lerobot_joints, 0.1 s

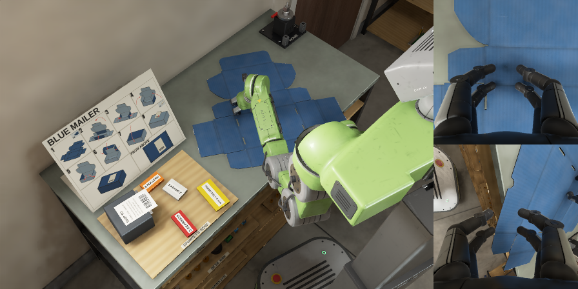R joints -44 -68 75 93 12 -93 64, 343 -37 48, 45 7 -89, 88 13 45, 42, tips 18 -29 147, 18 29 146, -18 29 146, -18 -29 146. L joints -16 3 47 51 26 -91 119, 630 47 25, 40 -10 -91, -24 -97 0, 35, tips 18 25 147, 18 -25 147, -18 -26 147, -18 26 147. Torso joints 744. Base. Camera -248 629 1338, 49 -26 -83, -47 -89 0
{"right_j1.pos": -44.1, "right_j2.pos": -67.7, "right_j3.pos": 74.9, "right_j4.pos": 92.9, "right_j5.pos": 12.2, "right_j6.pos": -93.4, "right_j7.pos": 64.1, "right_grip.pos": 33, "right_thumb_x.pos": 18.4, "right_thumb_y.pos": -28.8, "right_thumb_z.pos": 146.6, "right_index_x.pos": 18.4, "right_index_y.pos": 28.9, "right_index_z.pos": 146.4, "right_middle_x.pos": -18.4, "right_middle_y.pos": 28.8, "right_middle_z.pos": 146.4, "right_ring_x.pos": -18.4, "right_ring_y.pos": -28.5, "right_ring_z.pos": 146.4, "left_j1.pos": -15.5, "left_j2.pos": 2.6, "left_j3.pos": 47.1, "left_j4.pos": 51.4, "left_j5.pos": 26.5, "left_j6.pos": -91.4, "left_j7.pos": 119.0, "left_grip.pos": 27, "left_thumb_x.pos": 18.4, "left_thumb_y.pos": 25.2, "left_thumb_z.pos": 146.7, "left_index_x.pos": 18.4, "left_index_y.pos": -25.3, "left_index_z.pos": 146.5, "left_middle_x.pos": -18.4, "left_middle_y.pos": -26.2, "left_middle_z.pos": 146.8, "left_ring_x.pos": -18.4, "left_ring_y.pos": 26.2, "left_ring_z.pos": 146.9, "t1.pos": 743.5, "forward.pos": 0.0, "left.pos": 0.0, "turn_left.pos": 0.0}

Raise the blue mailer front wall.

{"right_j1.pos": -43.9, "right_j2.pos": -67.5, "right_j3.pos": 74.8, "right_j4.pos": 93.1, "right_j5.pos": 12.6, "right_j6.pos": -93.7, "right_j7.pos": 64.0, "right_grip.pos": 34, "right_thumb_x.pos": 18.4, "right_thumb_y.pos": -29.1, "right_thumb_z.pos": 146.7, "right_index_x.pos": 18.4, "right_index_y.pos": 29.4, "right_index_z.pos": 146.5, "right_middle_x.pos": -18.4, "right_middle_y.pos": 29.3, "right_middle_z.pos": 146.5, "right_ring_x.pos": -18.4, "right_ring_y.pos": -29.0, "right_ring_z.pos": 146.4, "left_j1.pos": -15.5, "left_j2.pos": 2.3, "left_j3.pos": 46.8, "left_j4.pos": 51.3, "left_j5.pos": 26.5, "left_j6.pos": -91.3, "left_j7.pos": 118.8, "left_grip.pos": 27, "left_thumb_x.pos": 18.4, "left_thumb_y.pos": 25.5, "left_thumb_z.pos": 146.8, "left_index_x.pos": 18.4, "left_index_y.pos": -25.1, "left_index_z.pos": 146.6, "left_middle_x.pos": -18.4, "left_middle_y.pos": -29.2, "left_middle_z.pos": 147.6, "left_ring_x.pos": -18.4, "left_ring_y.pos": 29.5, "left_ring_z.pos": 148.0, "t1.pos": 743.2, "forward.pos": 0.0, "left.pos": 0.0, "turn_left.pos": 0.0}
